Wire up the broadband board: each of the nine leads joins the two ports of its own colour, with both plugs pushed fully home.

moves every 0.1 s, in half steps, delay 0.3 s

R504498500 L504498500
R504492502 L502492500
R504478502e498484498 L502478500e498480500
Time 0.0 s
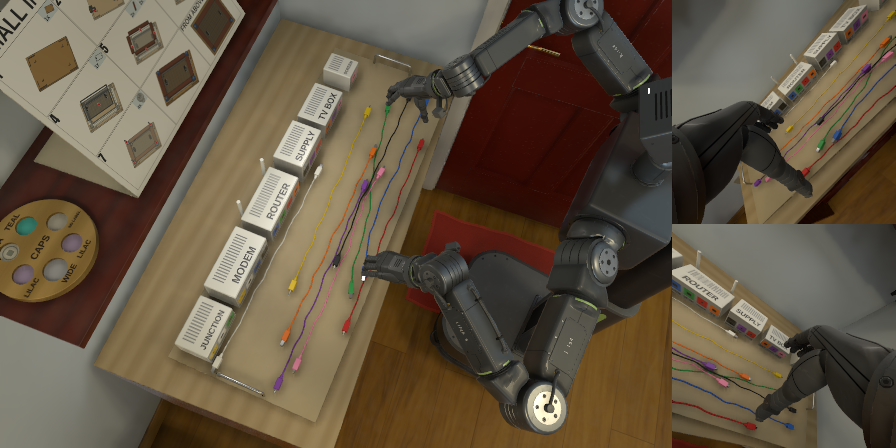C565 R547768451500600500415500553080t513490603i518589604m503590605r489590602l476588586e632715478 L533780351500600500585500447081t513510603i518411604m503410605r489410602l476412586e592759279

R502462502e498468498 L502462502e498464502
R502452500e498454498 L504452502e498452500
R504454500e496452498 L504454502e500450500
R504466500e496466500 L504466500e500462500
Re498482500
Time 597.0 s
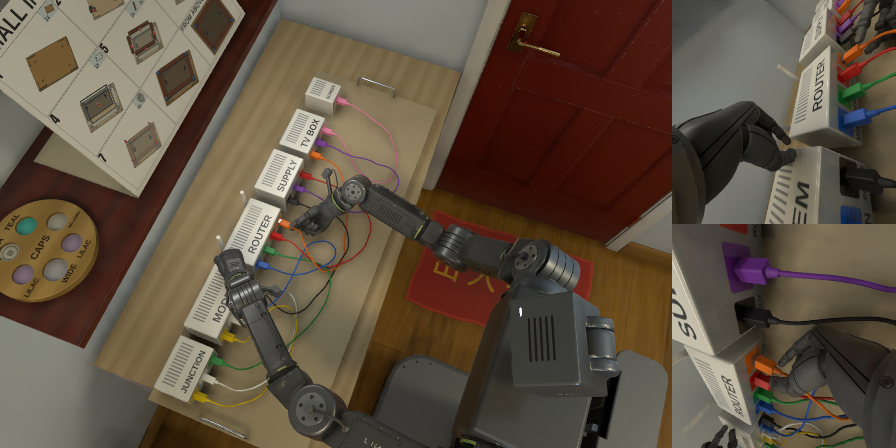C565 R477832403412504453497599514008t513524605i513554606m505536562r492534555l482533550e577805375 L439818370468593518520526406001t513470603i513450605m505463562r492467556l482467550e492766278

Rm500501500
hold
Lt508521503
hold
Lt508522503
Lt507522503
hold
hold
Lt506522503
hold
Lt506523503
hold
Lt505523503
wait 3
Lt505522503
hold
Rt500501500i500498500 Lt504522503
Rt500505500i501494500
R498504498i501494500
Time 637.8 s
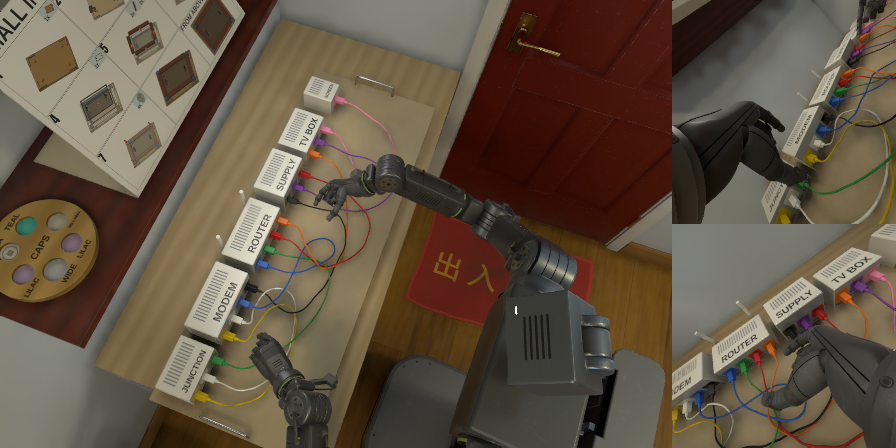C565 R499805402442554439453539579041t512503604i512576605m506537562r491534556l482533550e604798390 L467797309467590528545542421040t513497605i513425606m505463562r492467556l482467550e495764203

R568458466540476506500 L519492445502498498500
R564462466536478506500 L515494455
R552472471528482504500 L510496467
R533482482 L507498480
hold
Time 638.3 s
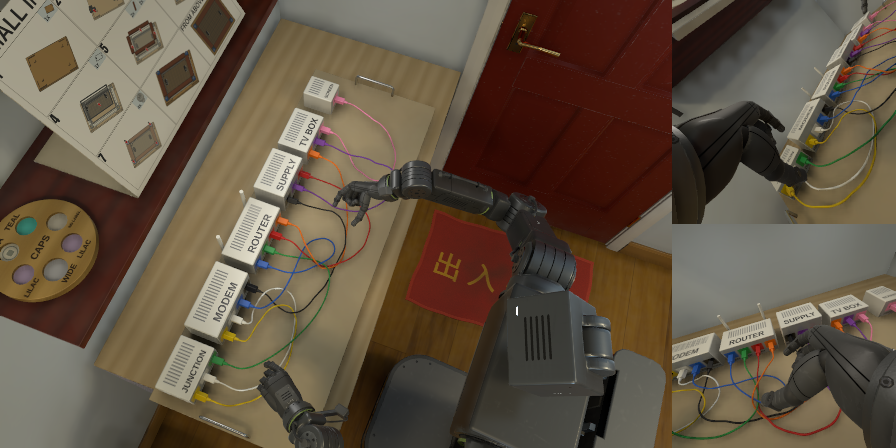C565 R512797396449569448438513578041t512503604i512576605m506537562r491534556l482533550e619793392 L471795296467590529546542422040t513497605i513425606m505463562r492467556l482467550e504758190

hold
hold
hold
hold
hold
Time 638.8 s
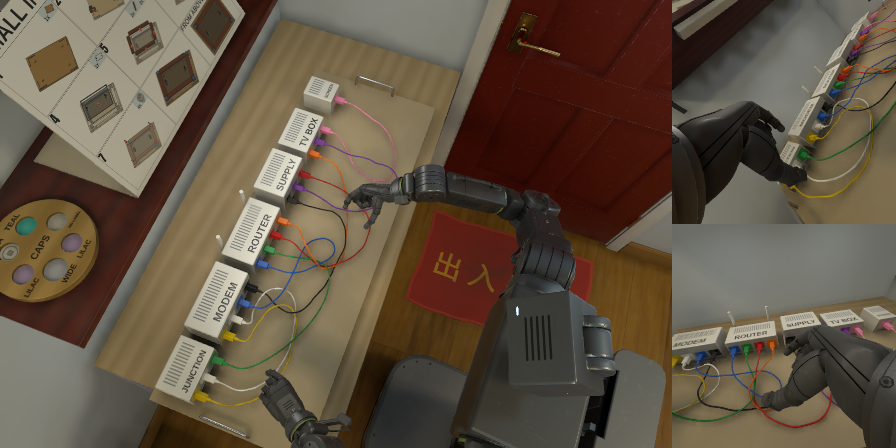C565 R516795394451572451435507575041t512503604i512576605m506537562r491534556l482533550e624792392 L471795293467590529547542422040t513497605i513425606m505463562r492467556l482467550e505756188

hold
R506498500
hold
hold
hold
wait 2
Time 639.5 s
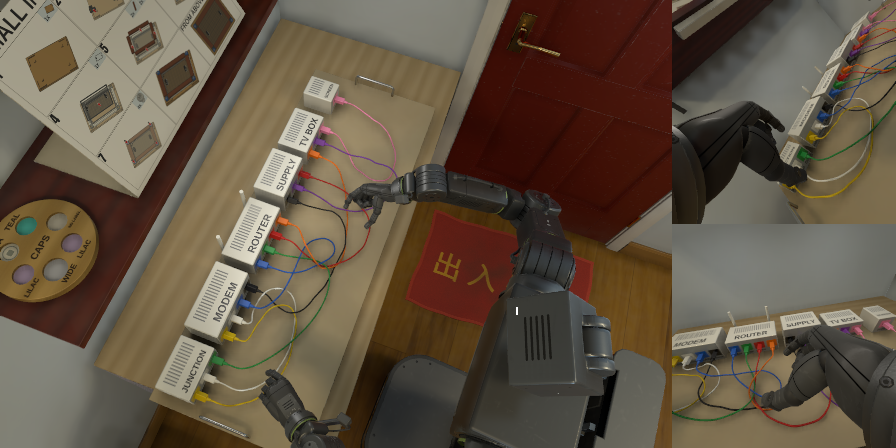C565 R517795394451572451435507575041t512503604i512576605m506537562r491534556l482533550e624791392 L471795293467590529547542422040t513497605i513425606m505463562r492467556l482467550e505756188

hold
hold
hold
hold
hold
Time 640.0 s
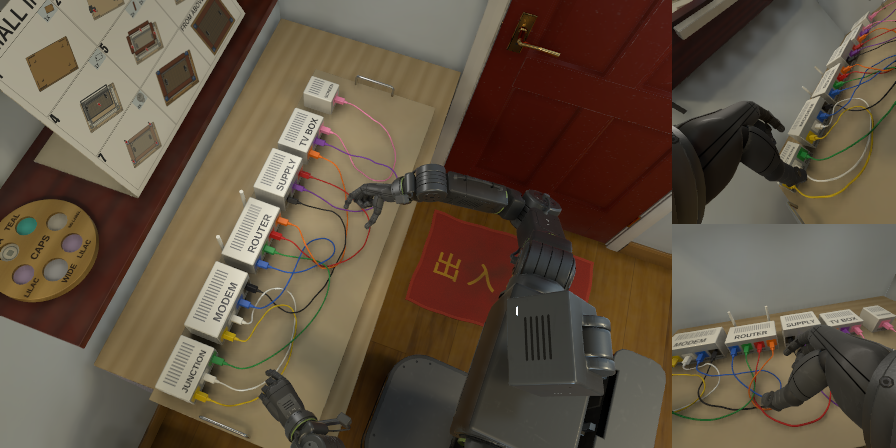C565 R517795394451572451435507575041t512503604i512576605m506537562r491534556l482533550e624791392 L471795293467590529547542422040t513497605i513425606m505463562r492467556l482467550e505756188

hold
hold
hold
hold
hold
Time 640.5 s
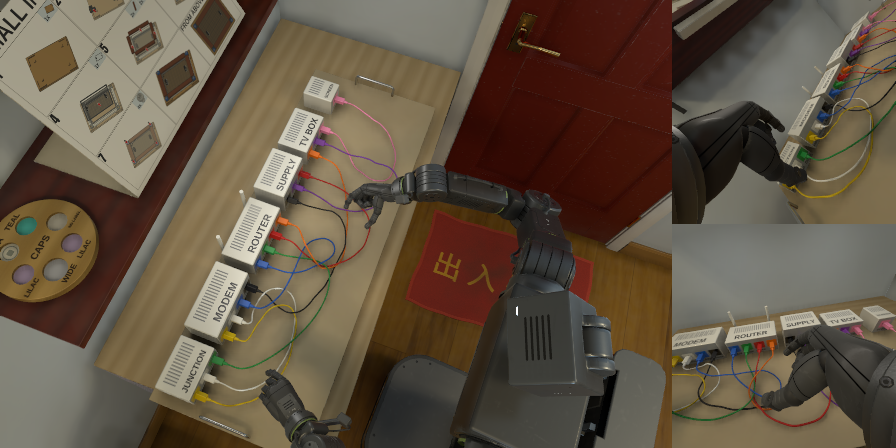C565 R517795394451572451435507575041t512503604i512576605m506537562r491534556l482533550e624791392 L471795293467590529547542422040t513497605i513425606m505463562r492467556l482467550e505756188

done
